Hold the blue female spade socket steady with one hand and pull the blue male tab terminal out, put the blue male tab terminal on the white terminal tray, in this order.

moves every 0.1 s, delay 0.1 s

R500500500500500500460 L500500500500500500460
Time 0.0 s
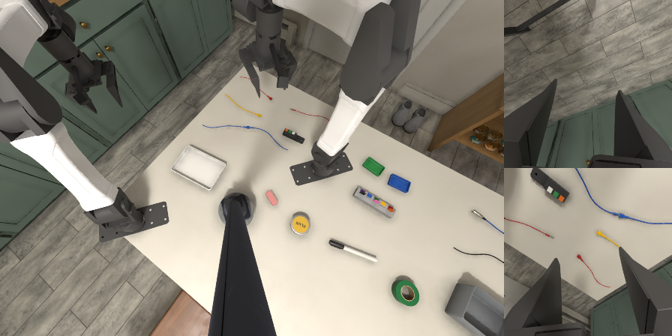C569 R513617355501600498404501471075 L389630349501600498404500471075

R502501499498498502460 L507501503500498499460
R504502499495495505460 L518502507501494498460
R507504497491491510478 L532504512502489497478
R510504497489488515500 L546506517502486496500
R510504497489487519500 L555506517501484494500
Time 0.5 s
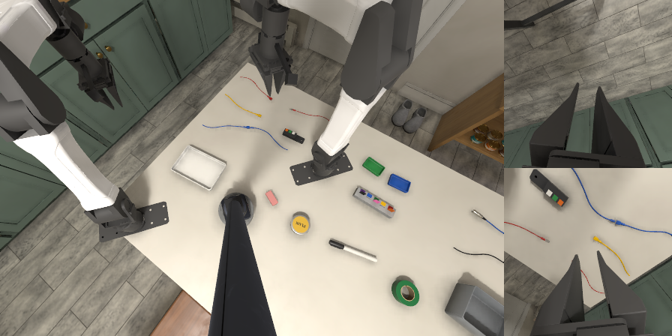C569 R515618355491599487409486462023 L400631354504600501409505459023

R509503499490487522500 L558506515500483493500
R507502501493488523500 L557506511499483493500
R505502503497489525500 L558506508499483493500
R504502504500490526500 L559505506498483493500
R503500505502492526500 L559504504497484493500
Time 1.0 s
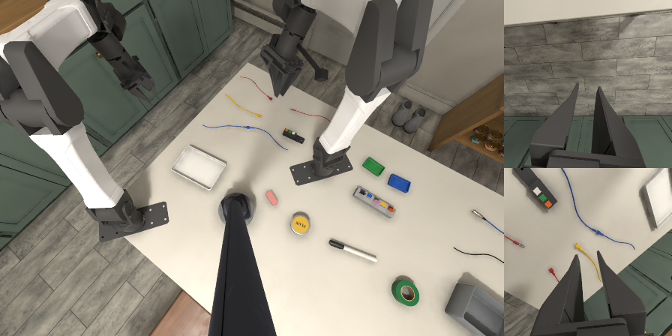C569 R519620355462588472428453450023 L425633360514599504423514437023

R503499507505494526500 L559503502496484493500
R503499509507495526500 L558504500495484492500
R503498510510497525500 L558506497494484492500
R502496512512499525500 L558507494493484493500
R502496512512500522500 L558507491491484493500
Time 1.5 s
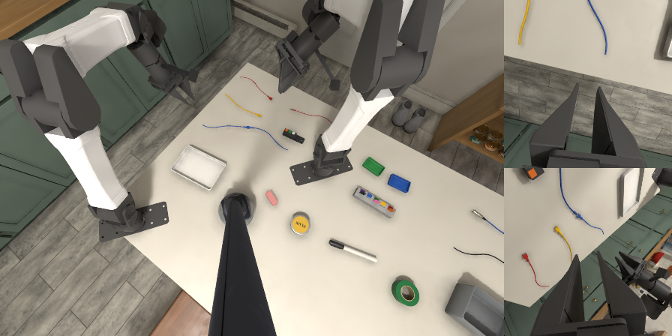C569 R520619359430567475458434438023 L454635361526597503446517418023

R503496511511501518500 L558508489490484493500
R502497509509501513500 L555510486489485494500
R502498507507501509500 L555512483489485494500
R501499504504501505500 L548514482489487495500
R500499502 L539516483491489497500
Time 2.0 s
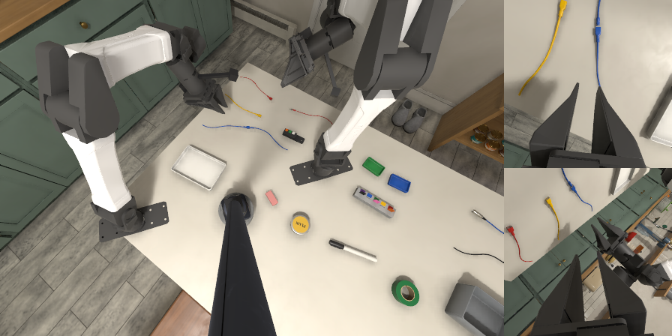C569 R521618364416551485474436428023 L482638355537593496471508405023

L527516487493493498500
L515515491
L508511494497499500500
hold
L501503499499499500500
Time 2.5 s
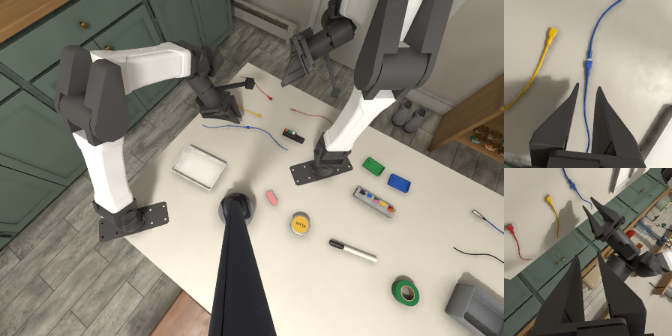C569 R521618364415551485474435428023 L491644351539592492480500402023

hold
L500502499
L502505498
L507511497500501500500
L509516497500502499500
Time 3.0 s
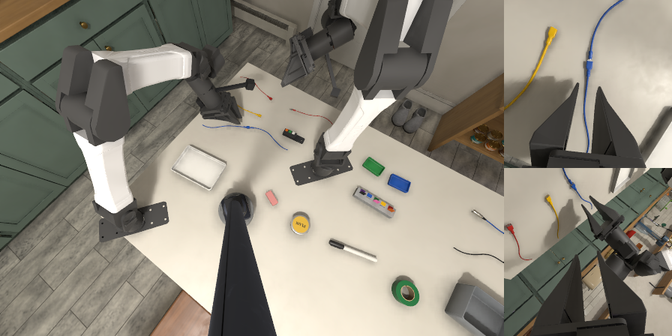C569 R521618364415551485474435428023 L492645350540592492480500402023

L510518497
L507516497499501500500
L506512498
L503509498
L502508499
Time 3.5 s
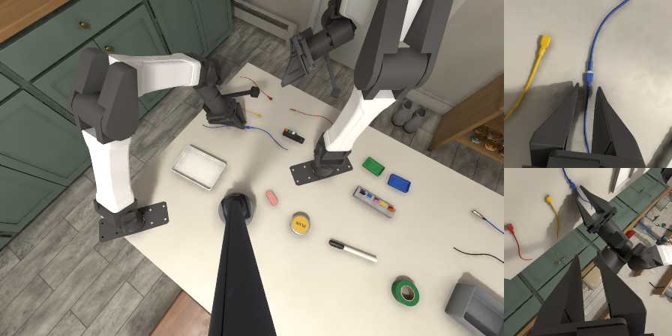C569 R521618364415551485474436428023 L496651350540591491478500402023

L502507499
L502508499
L502509498
L502511498499500500477
L502513498
L503515498
L500516494
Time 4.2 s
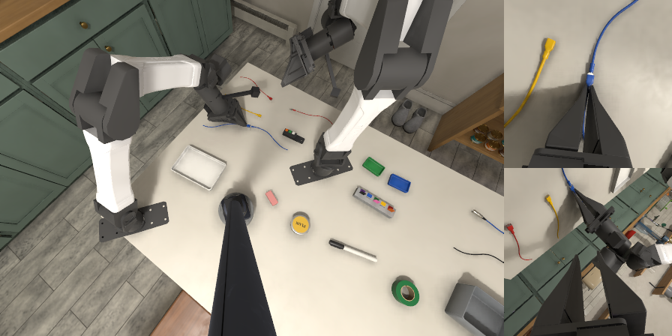C569 R521618364415551485474436428023 L497652351542590493478503402004

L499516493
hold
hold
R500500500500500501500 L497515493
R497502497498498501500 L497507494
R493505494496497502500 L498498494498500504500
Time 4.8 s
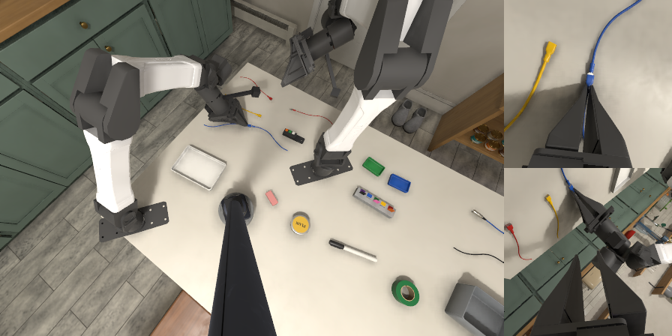C569 R521618364415550485475436428023 L497652351543590493478503402004

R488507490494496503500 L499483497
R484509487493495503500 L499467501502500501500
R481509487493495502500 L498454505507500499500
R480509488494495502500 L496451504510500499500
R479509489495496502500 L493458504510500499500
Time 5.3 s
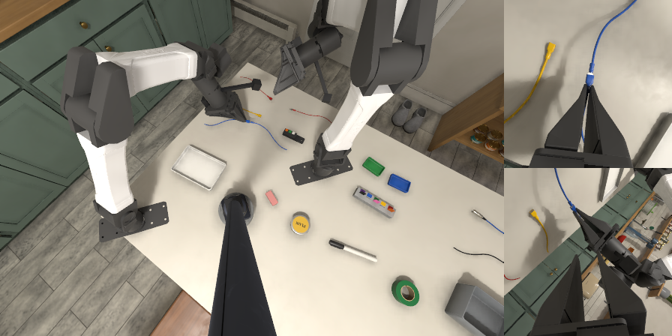C569 R514621358415546473482428433023 L495640351540592495478504402005

R480510489496497502500 L492469503509500499500
R483508490497497502500 L493480503507500500500
R487506492 L493487503505500500500
R490503494499499501500 L495493502503500500500
R493502495499499501500
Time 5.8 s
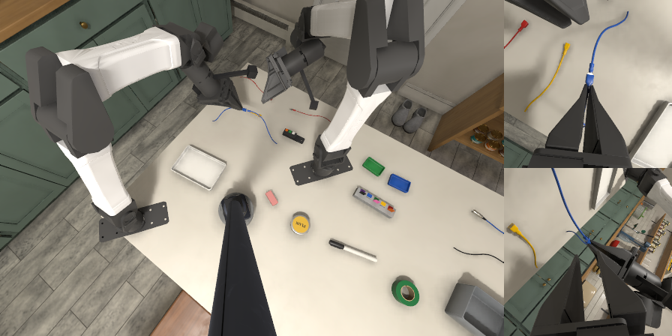C569 R506625354415542467488424436023 L492629352540591506479516404004

hold
hold
hold
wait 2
R495503498500499501500
R491507497500499502500
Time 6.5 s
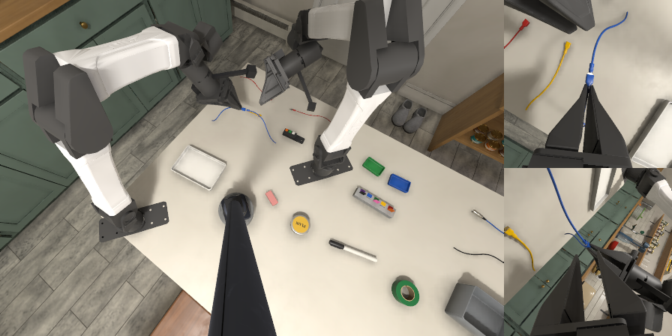C569 R505626353415541466489424436023 L492629352540591506479516404004

R487509495500499502500
R486510495500499502500
R486509494500498502500
R487508494
R488507494500499501500
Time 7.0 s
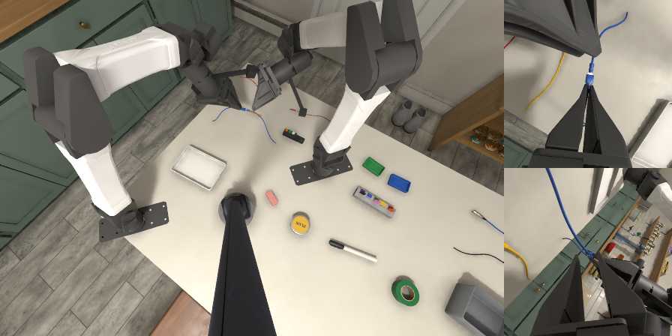C569 R499630351415539464493424435023 L492629352540591506479516404004

R490506495
R493503496
R495501497
hold
hold
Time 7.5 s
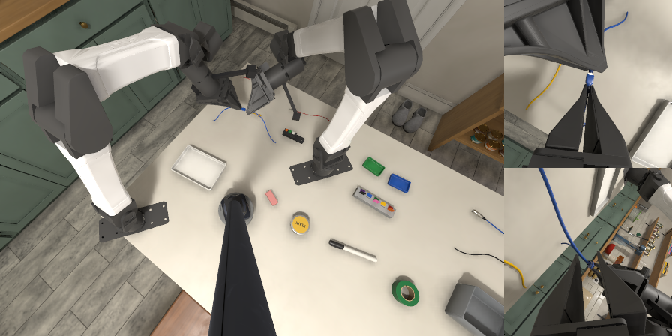C569 R495632349415539464493424435023 L492629352540591506479516404004

hold
R500500499500500501477
hold
R499500499
R500501499500500499500 L497498501501499501500
R506505496498501495500 L485502504501497506500
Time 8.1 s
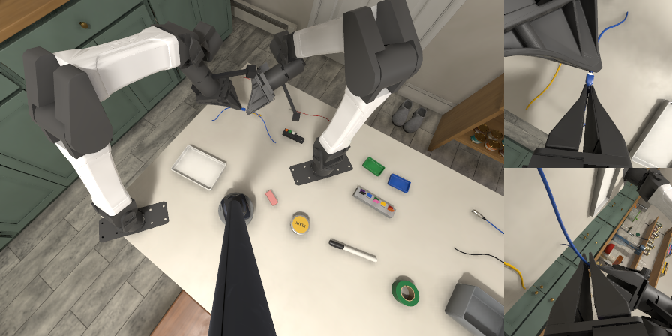C569 R495633349415538464493424436004 L492629352540591506479516404004

R512510492495501491500 L471507507501494511500
R517514487493501487500 L459511509500492516500
R522518483491501483500 L447515512500490520500
R526520480489501480500 L437517514501488524500
R530523476487501477500 L426520515500486528500
R533525473485501475500 L419522516500485530500
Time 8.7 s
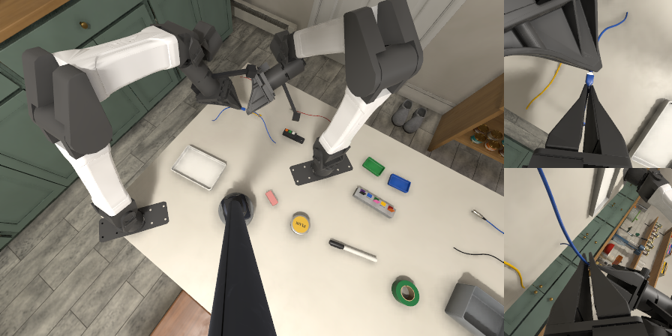C569 R496633349415540464492424435004 L490629352538592507479515403004

R532521472485501477500 L420520515500486529500
R520511483491500485500 L452510503499493519500
R513506491495500491500 L476504496499498512500
R510505493496500493500 L482502496500498508500
R508504493497499494500 L485500498501498506500
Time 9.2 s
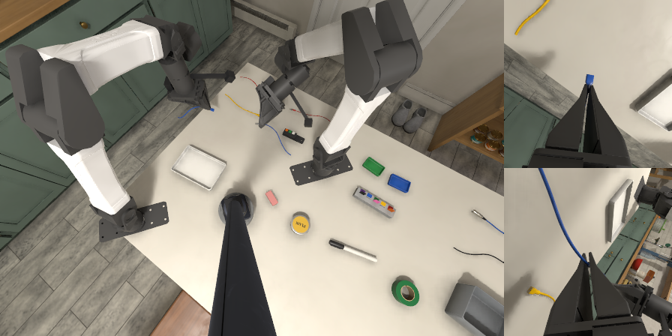C569 R506640341427554458470420448004 L465636356505600508491509401004

R507503494497499495500 L486500499500498506500
R506502495497500496500 L487500500500498505500
R504501496 L491499500500499503500
hold
hold
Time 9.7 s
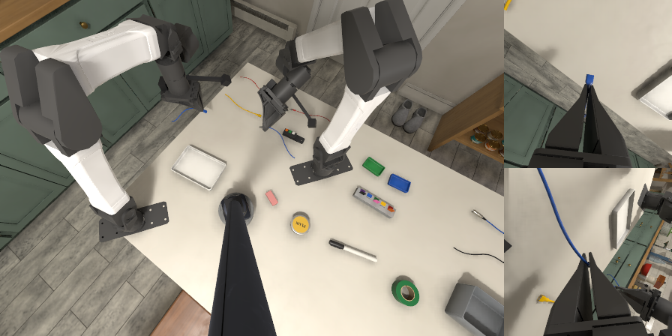C569 R509641339431557456465420450004 L459637356497600508493508401004

hold
hold
hold
hold
hold
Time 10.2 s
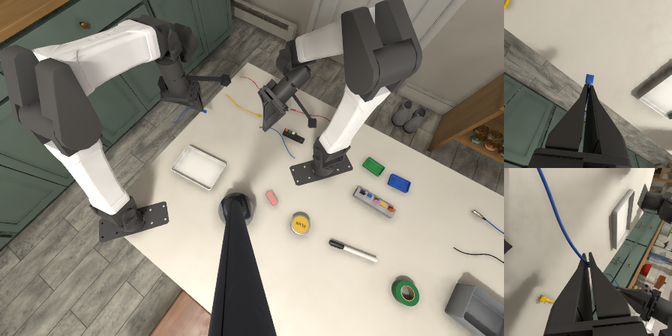C569 R509641339431557456465420451004 L459637356497600508493508401004

L509499499498502495500
L522499497496504489500
L534499497494507483500
L543501495493509479500
L547505494493510477500
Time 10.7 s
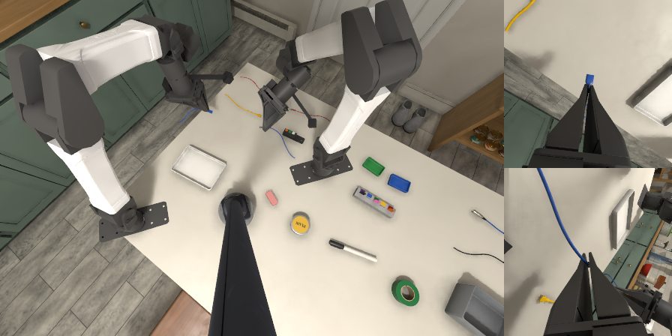C569 R509641339431557456465420451004 L467636355510599503488505401004

L548511492493510477500
L544519491494509480500
L537527489495507485500
L526529490496505491500
L516527493497503495500
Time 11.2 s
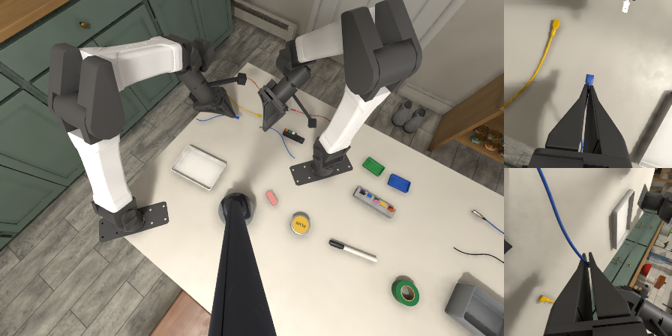C569 R509641339431557456465420451004 L488643352543590491475502403004

L509521495
L505517496
L503512497
L502509497
L502508498
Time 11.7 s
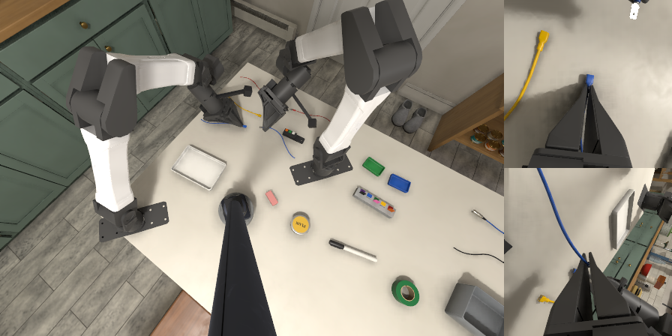C569 R509641339431557456465420451004 L493652350547588488472501404004

L502509497499500500516
L501509497
hold
hold
hold
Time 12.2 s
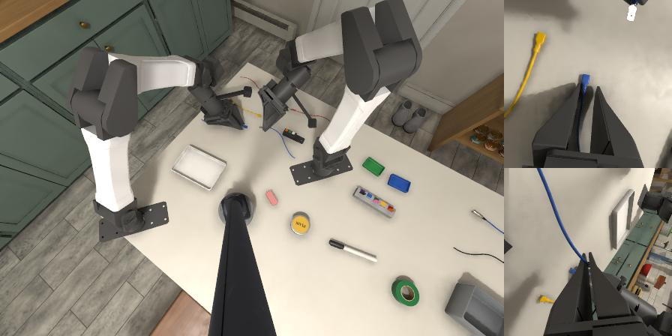C569 R509641339431557456465420451004 L494652349548587486472500404020

hold
L499504502
L495498504502500502500
L488490508503500502500
R500501499500500499500 L479481512504500502500
R496502499502496497500 L467472517506500502500
R490503499505492495500 L458470519508501502540
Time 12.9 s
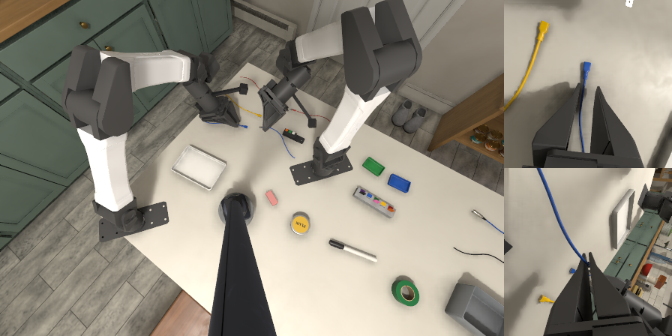C569 R508641339433559455465421450004 L485647353545589489472502404020

R480503498510487492500 L453474517509501502540
R471503497514485491500 L450480513508501503540
R460502494517484491500 L448484510508501504529
R454500490518484493500 L448487507507501504500
R450498485518486496500 L447489503507502505500
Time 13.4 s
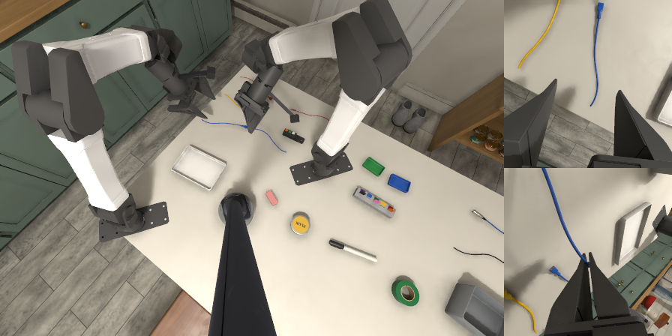C569 R495642337450575456470438428004 L464638359541591500470513405074

R450496480516488499500 L445490500506502506500
R451495475514491501500 L444491497506502506500
R453496472512492503500 L445492495505502506500
R454498470511494504500 L446493492505502506500
R454501468509495505500 L448493489504502506500
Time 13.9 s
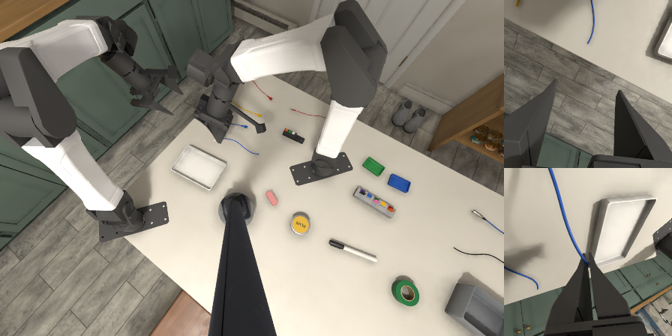C569 R471640325456584468485458410004 L437634358532594508465519408074

R456506468507496505500 L456495487503502506500
R459511470506496505500 L465496488502502505500
R467516476504497504500 L474498491502501503500
R476519484502498503500 L483498494501501502500
R484518491 L491499496
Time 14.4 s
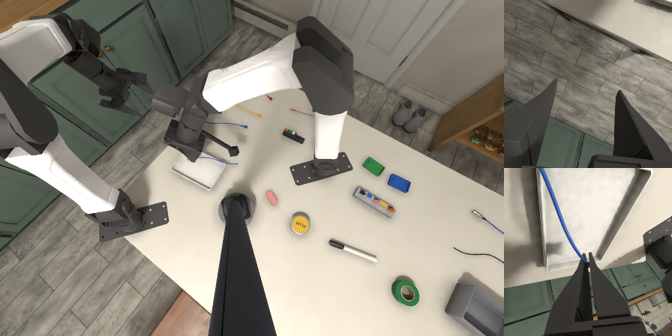C569 R452645312451583474493467406004 L418632353525596511461521410074

R490514496 L496499498
R494509499
R496507499
R497507499
R497507500
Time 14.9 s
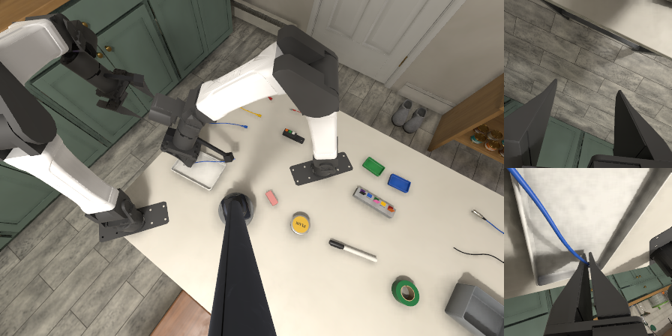C569 R449650310450583474494467406004 L417632353525596511461520410074

hold
hold
hold
R501504499501500499516
hold
hold
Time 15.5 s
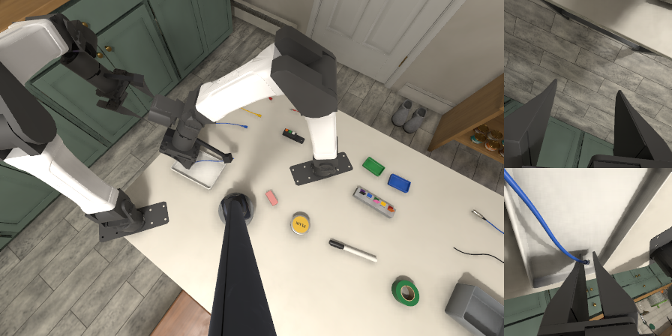C569 R448650310449582474495467406020 L417632353525596511461520410074

hold
hold
hold
R502503502
R503497504
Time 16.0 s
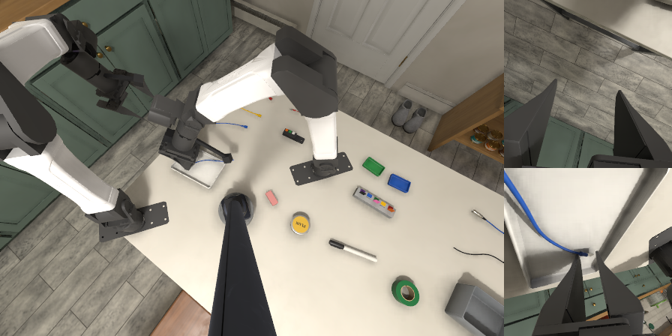C569 R448650310449582474495467406020 L417632353525596511461520410074

R506487505
R507476509500502499500
R511465515500504499500
R516459520501506499500
R523461525501507497540
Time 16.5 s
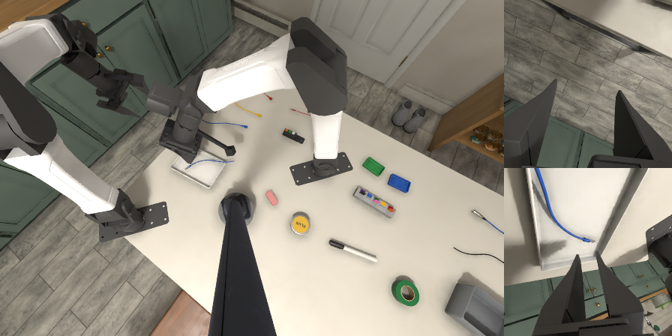C569 R452641314451584476491467406020 L417632353525596511461520410074

R529467528500509496540
R531474528499510495540
R530481524499509495518
R523487519500507496500
R517490514500505498500
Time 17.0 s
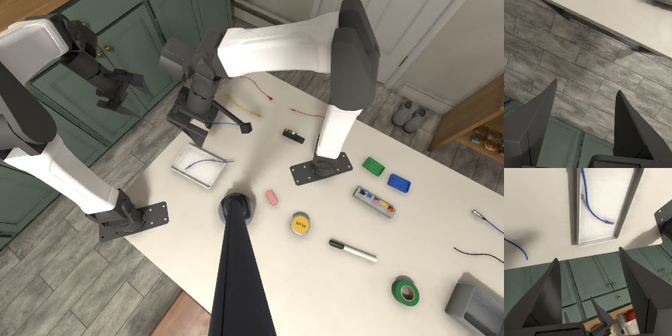C569 R465629327455588482475468409075 L417632353525596511461520410074

R510493508500503499500
hold
hold
R500498501
hold
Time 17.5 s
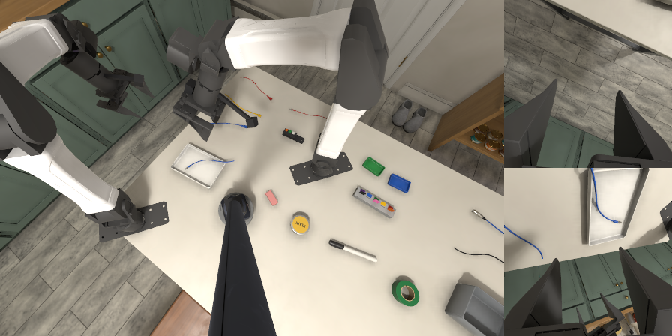C569 R469627329456588483471469410075 L417632353525596511461520410074

hold
hold
hold
hold
hold
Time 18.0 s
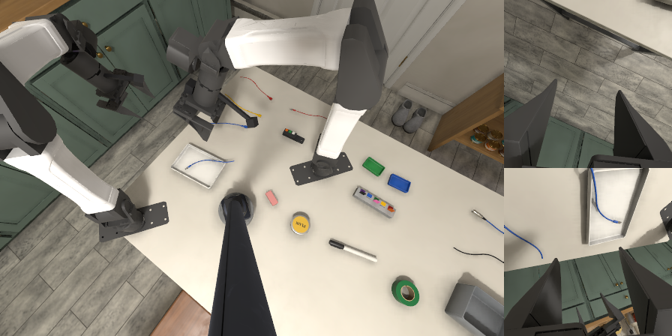C569 R469627329456588483471469410075 L417632353525596511461520410074

done
